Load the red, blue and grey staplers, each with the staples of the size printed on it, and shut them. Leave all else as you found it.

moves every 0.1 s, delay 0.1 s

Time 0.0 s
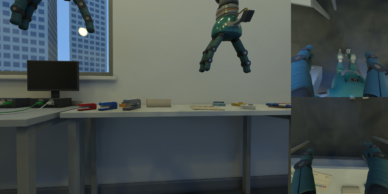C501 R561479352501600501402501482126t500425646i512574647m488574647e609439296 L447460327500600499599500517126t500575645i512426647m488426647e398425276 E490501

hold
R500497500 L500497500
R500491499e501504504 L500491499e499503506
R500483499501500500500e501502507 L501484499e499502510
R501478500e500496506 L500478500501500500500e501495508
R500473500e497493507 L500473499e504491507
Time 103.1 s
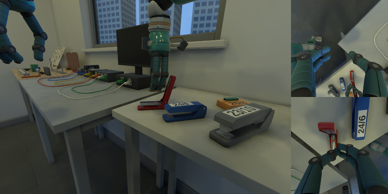C518 R504524348496600498518499402000t500494644i512505645m488505645e562461296 L433501325500600500503500600047t500533645i512469647m488469646e376440277 E512518

R492518507501501501500
hold
R501500501
hold
hold
hold
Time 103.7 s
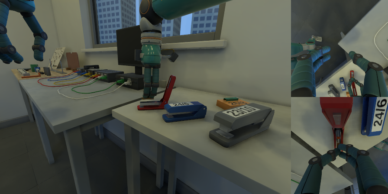C518 R500530351495600499517500401000t500494644i512505645m488505645e554466296 L433501325500600500503500600047t500533645i512469647m488469646e376440277 E512518

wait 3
R500501500500501500500
R500503500
R501504501500502500500
R501504501500502500500
R501503500500502500500
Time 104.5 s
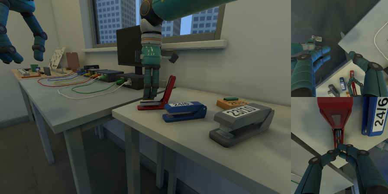C518 R500531351495600499515500401000t500494644i512505645m488505645e554466296 L433501325500600500503500600047t500533645i512469647m488469646e376440277 E512518

R500501500
hold
hold
hold
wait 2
R500500500499500500500
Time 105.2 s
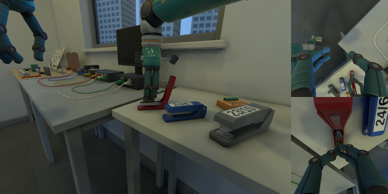C518 R500532351495600499513500401000t500494644i512505645m488505645e554467296 L433501325500600500503500600047t500533645i512469647m488469646e376440277 E512518

hold
hold
hold
R500501500
R500502500
R500503500
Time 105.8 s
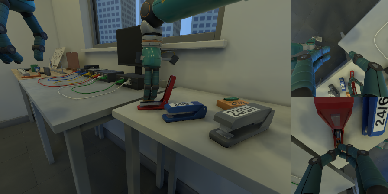C518 R500532351495600498513499401000t500494644i512505645m488505645e553467296 L433501325500600500503500600047t500533645i512469647m488469646e376440277 E512518

R500503500
R500503500
R500503500
hold
hold
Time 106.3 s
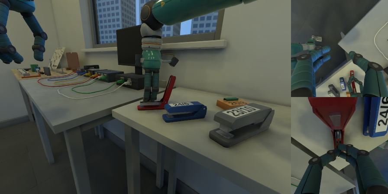C518 R500534351495600498513499401000t500494644i512505645m488505645e553468296 L433501325500600500503500600047t500533645i512469647m488469646e376440277 E512518

hold
R500499500t500506497i500496498m500495498
Rt500499499i500502499m500502499
R500499500t500491501i500510501m500510501
R500499500t500488502i500512502m500512501
R500499500
R500498500
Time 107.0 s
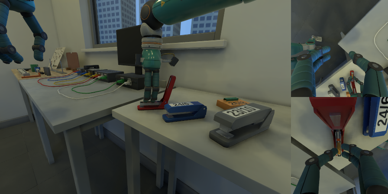C518 R500533351495600498513499401011t500485645i512514646m488514646e553468296 L433501325500600500503500600047t500533645i512469647m488469646e376440277 E512518

R500496500
R500494500t500499500
hold
hold
hold
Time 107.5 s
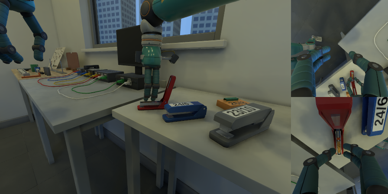C518 R500531351495600498513499401018t500482645i512517647m488517646e553467296 L433501325500600500503500600047t500533645i512469647m488469646e376440277 E512518

R502489501500500499500t500504500i500495500m500496500
R505477502500500498500
R507464503501501497500t500504500i500494500m500496500
R510458503501501497500t500504500i500494500m500495500
R516458504501501498500t500504500i500494500
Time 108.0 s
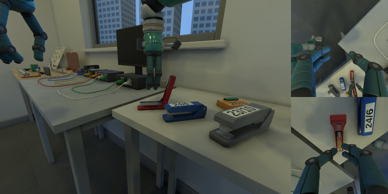C518 R503520352498600499512500401009t500486645i512512647m488513646e553462296 L433501325500600500503500600047t500533645i512469647m488469646e376440277 E512518

R524465505501500498500t500504500i500494499m500495500
R535476505t500504500m500495500
R543488505t500504500i500497500m500495500
R546498505i500501500m500498500
R544506504t500503499i500497499m500498499
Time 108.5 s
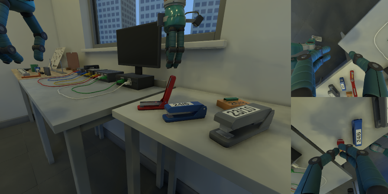C518 R520506355500600501512501401000t500492645i512505646m488506647e564453295 L433501325500600500503500600047t500533645i512469647m488469646e376440277 E512518

R532518503t500507496i500493497m500494497
R517529502t500511494i500490496m500491496
R505527501t500508496i500493497m500494497
R496517500t500501500i500499500m500500501
R482506498t500500501
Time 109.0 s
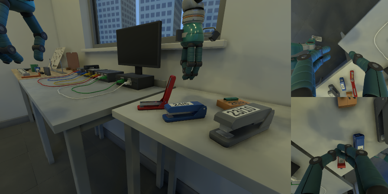C518 R532517356500600500512500401000t500495644i512502645m488503645e574458294 L433501325500600500503500600047t500533645i512469647m488469646e376440277 E512518

R471499496
R469495497m500499499
R471495497t500502499
R473498497
R474502497
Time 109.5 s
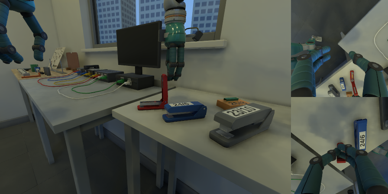C518 R518516354500600500512500401000t500495645i512503646m488504646e565458295 L433501325500600500503500600047t500533645i512469647m488469646e376440277 E512518

R475506497
R476509498
R478513498
R480516498
R483520498
